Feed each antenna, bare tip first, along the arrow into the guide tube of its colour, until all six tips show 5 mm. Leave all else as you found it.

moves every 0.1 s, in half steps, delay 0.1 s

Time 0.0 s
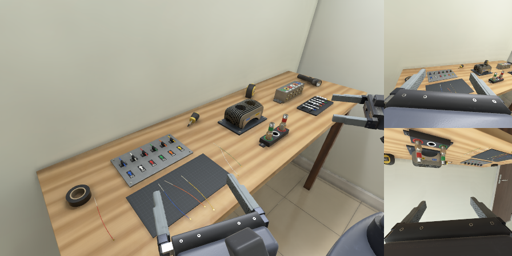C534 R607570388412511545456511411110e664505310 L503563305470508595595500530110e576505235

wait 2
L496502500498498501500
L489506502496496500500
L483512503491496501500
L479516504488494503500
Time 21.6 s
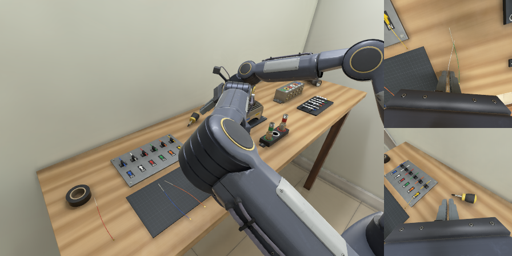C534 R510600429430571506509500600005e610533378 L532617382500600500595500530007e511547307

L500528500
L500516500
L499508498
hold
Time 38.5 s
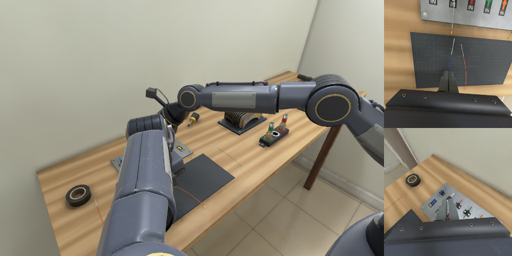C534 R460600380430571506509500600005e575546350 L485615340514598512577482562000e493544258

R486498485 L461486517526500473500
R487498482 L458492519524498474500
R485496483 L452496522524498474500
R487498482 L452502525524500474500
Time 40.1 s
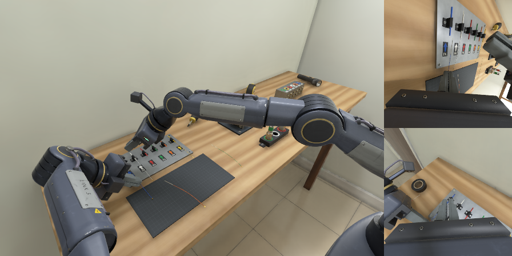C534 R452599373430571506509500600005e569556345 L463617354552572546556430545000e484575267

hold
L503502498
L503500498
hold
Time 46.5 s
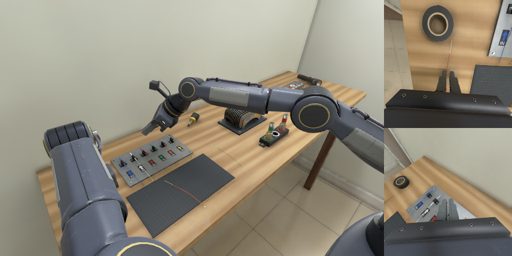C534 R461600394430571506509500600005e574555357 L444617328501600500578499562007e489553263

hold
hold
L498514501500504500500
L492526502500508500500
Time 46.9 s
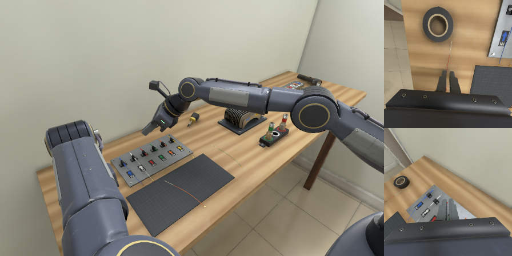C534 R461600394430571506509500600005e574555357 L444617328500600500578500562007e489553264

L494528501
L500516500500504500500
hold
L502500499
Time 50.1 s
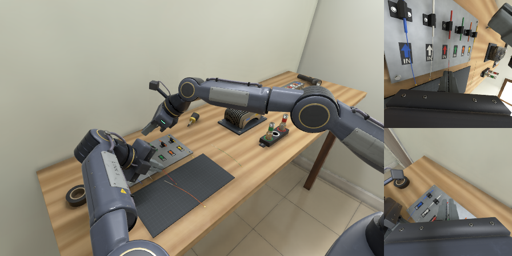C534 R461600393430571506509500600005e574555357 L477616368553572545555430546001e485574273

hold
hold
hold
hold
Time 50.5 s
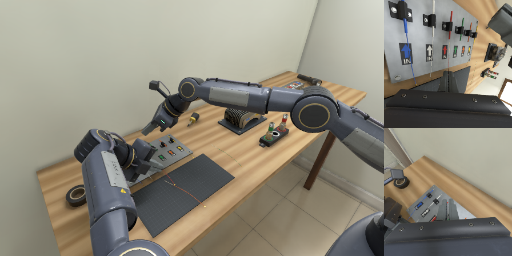C534 R461600394430571506509500600005e574555357 L477616368553572545555431546001e485574274

hold
hold
hold
hold
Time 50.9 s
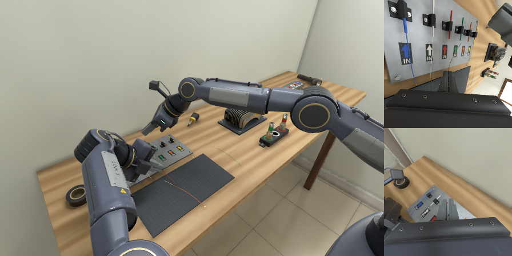C534 R461600394430571506509500600005e574555357 L477616368553572545555430546001e485574273

hold
hold
hold
hold
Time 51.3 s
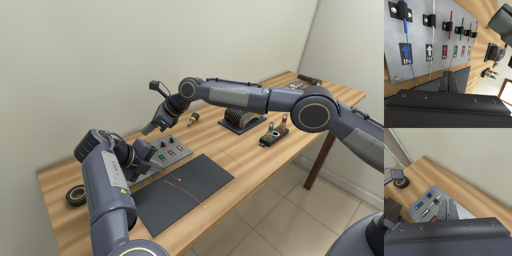C534 R461600394430571506509500600005e574555357 L477616368553572545555430546000e485574274

hold
hold
hold
hold
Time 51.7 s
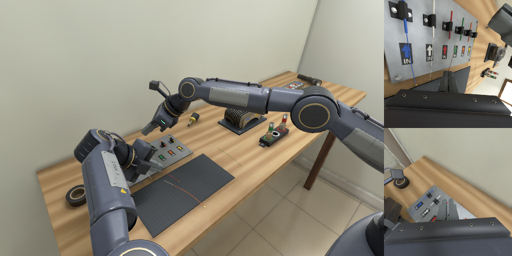C534 R461600394430571506509500600005e574555357 L477616368553572545555431546000e485574274

hold
L502498499496496498500
L502500499491490494500
L501500502490486492500
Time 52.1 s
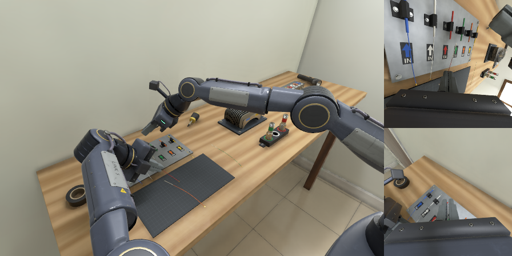C534 R461600394430571506509500600005e574555357 L477616368553572545553431549000e485574274

L501500502490486492500
L502498499491488494500
L502498499494492494500
hold
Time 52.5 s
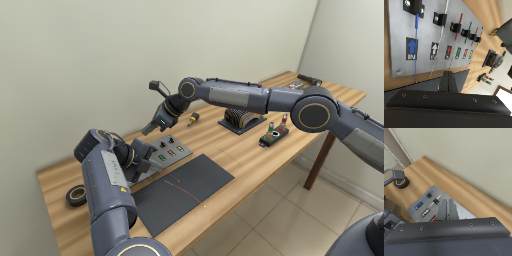C534 R461600394430571506509500600005e574555357 L476616368553572545545432558000e485574274

hold
hold
L502498499
L500500500
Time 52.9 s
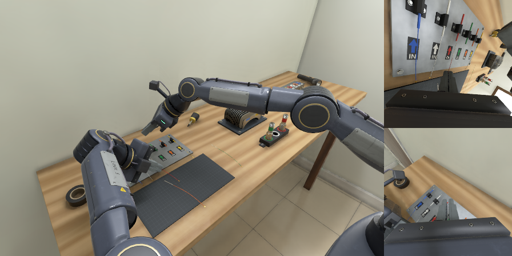C534 R461600394430571506509500600005e574555357 L476617368553572545543431558000e485574274

L498500501
L499498503
L498498504
L499498505
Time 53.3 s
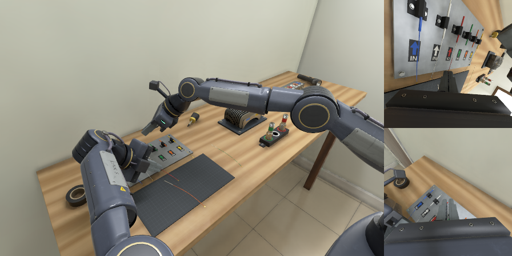C534 R461600394430571506509500600005e574555357 L476617369553572545543431558000e485574275

hold
hold
L502498499
hold
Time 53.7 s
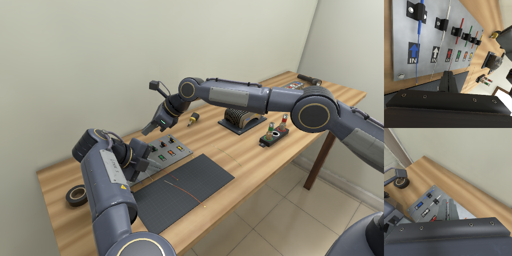C534 R461600394430571506509500600005e574555357 L475617369553572545544431558000e485574276

hold
L499498505496500505500
L493498511492498510500
L489500521491498512500
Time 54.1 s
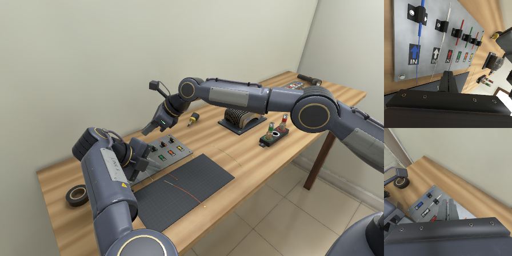C534 R461600393430571506509500600005e574555357 L474617370552574544545433559000e486574277

L483502526491498512500
L480504533492498514500
L477504535493496516500
L479502531493496516500
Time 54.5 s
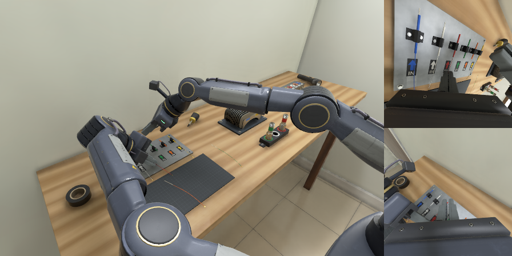C534 R461600394430571506509500600005e574555357 L470618376544580540550441564000e489573287

L482500525495496515500
L492498514497498511500
hold
hold
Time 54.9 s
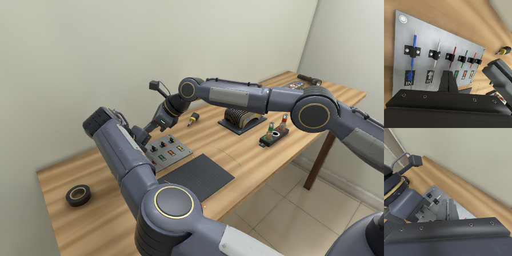C534 R461600394430571506509500600005e574555357 L467618381536585538553448567000e493572296

hold
hold
hold
L503498498
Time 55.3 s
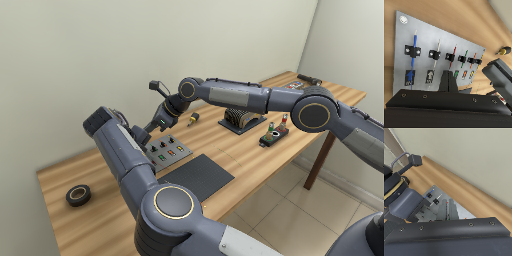C534 R461600394430571506509500600005e574555357 L467618381536585538553448567000e493572295

hold
hold
L503498498
L503498498500500500509
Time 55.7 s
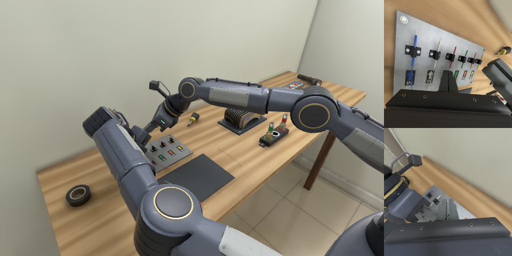C534 R461600394430571506509500600005e574555357 L467618380536585538553448567000e493572295

hold
hold
hold
hold
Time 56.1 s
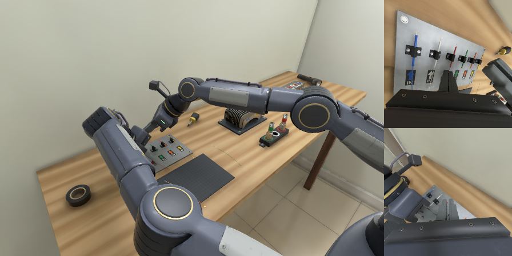C534 R461600394430571506509500600005e574555357 L467618380536585538553447567006e493572295

hold
hold
hold
R513498513 L515478482491498508500
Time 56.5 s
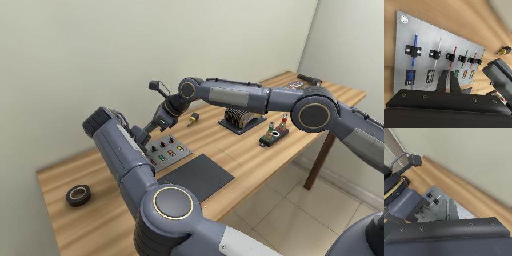C534 R461600394430571506509500600005e574555357 L467618380536585538553447567008e493572295

R519498528 L530460461483498515500
R528496539 L550456439477498521500
R528498539 L565472430474496523500
R527498540 L576488426474496523500
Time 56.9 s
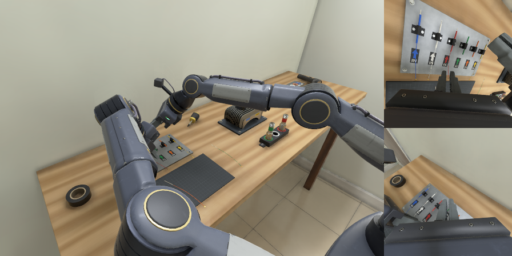C534 R464599400430571506509500600005e575554360 L473612371526593528557462573008e491562286

R526498543 L583500424474496523500
R526498543 L581512425472498524500
R526498538 L573518435473498521500
R520498530 L559520450478498518500
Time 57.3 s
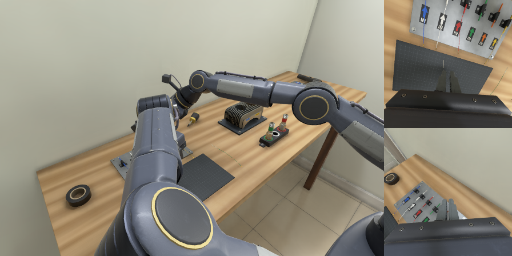C534 R469600408430571506509500600005e578555365 L489613356508599510559487580008e495546273

R515498521 L542520465482498513500
R509498511 L524512481
R507498503 L509504492495500503500
hold
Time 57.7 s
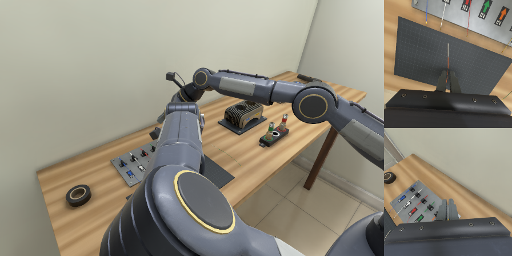C534 R471599412430571506509500600005e579556367 L496616350500600500559499581008e498540273

L503498501500500500500
L503500501
L503512501500492500500
L503524498500486500500
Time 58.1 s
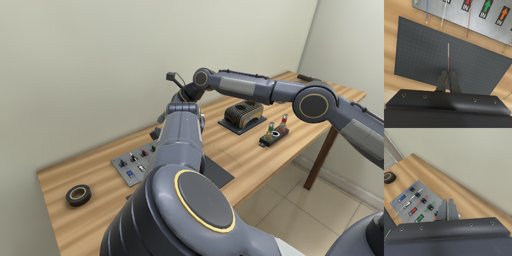C534 R471599412430571506509500600005e580556367 L496616350500600500558500581008e498540273

L503526498500488500500
L502518499
L502508499
hold
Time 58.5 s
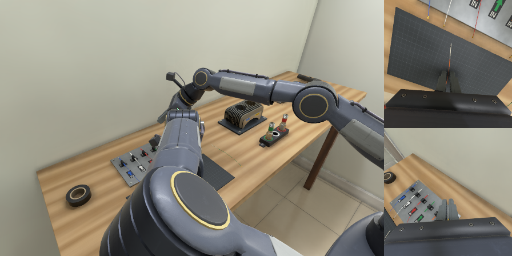C534 R471599412430571506509500600005e580556367 L496621350500600500552500585008e497541274

hold
L503500498500500500497
hold
hold
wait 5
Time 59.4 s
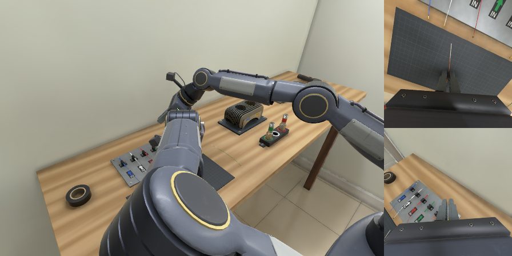C534 R471599412430571506509500600005e580556367 L496621350500600500552500585001e497541274

L502492503503502498500
L502476508511506491500
L505464516518508484500
L505464523524512478500
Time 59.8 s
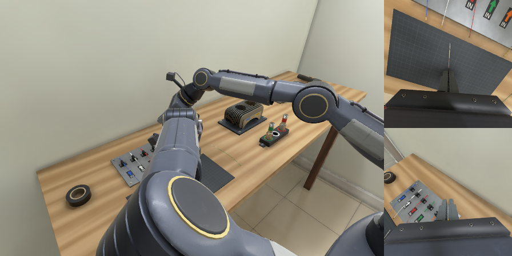C534 R471600412430571506509500600005e580556367 L496618351504600505555494584001e497541272

L505470535526514477500
L504480542526514477500
L503484552528514476500
L501490556529514478500
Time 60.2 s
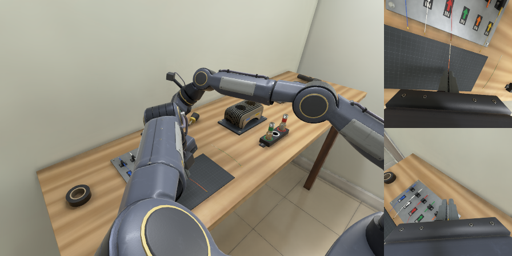C534 R471599412430571506509500600005e580556367 L497613358522595521559470575001e494546268

L499496557529512478500
L498502558528514476500
L493506558528514476500
L489512558529514478500
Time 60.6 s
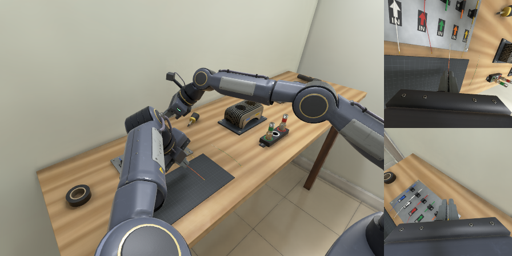C534 R471599412430571506509500600005e580556367 L496613370540584536559446560001e489557271

L484514552524512481500
L482514544518508487500
L485512530509504492500
L493506516
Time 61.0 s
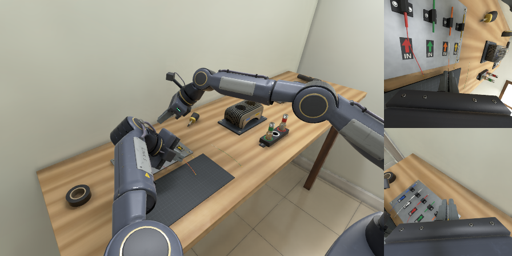C534 R471600412430571506509500600005e580555367 L492616380553572544555431547001e487572279

hold
hold
hold
L502498499
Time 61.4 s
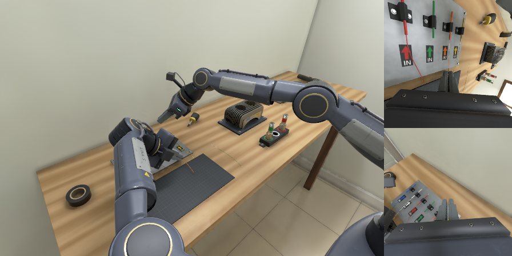C534 R471599412430571506509500600005e580555367 L492617382554572544555430546001e487574281

hold
hold
hold
hold
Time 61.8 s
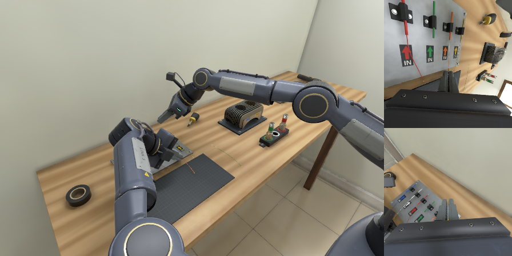C534 R471599412430571506509500600005e580555367 L492617382553572545555430547001e487574281

hold
hold
hold
hold
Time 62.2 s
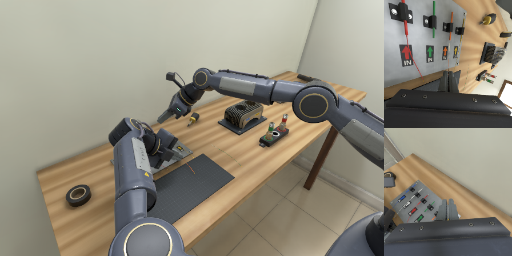C534 R471599412430571506509500600005e580555367 L492617382553572545555430547001e487574281

hold
hold
hold
hold
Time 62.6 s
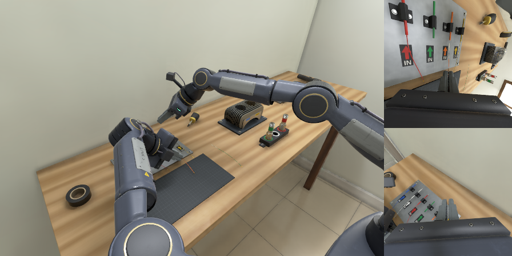C534 R471599412430571506509500600005e580555367 L492617382553572545555430547001e487574281

hold
L502498499
L500496500
L498496504
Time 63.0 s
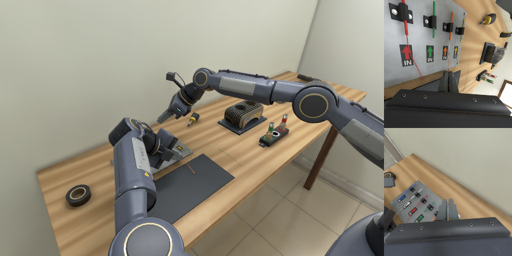C534 R471599412430571506509500600005e580555367 L492616381553572545555430547001e487574281

L499498505
L499500505
L499498505
hold
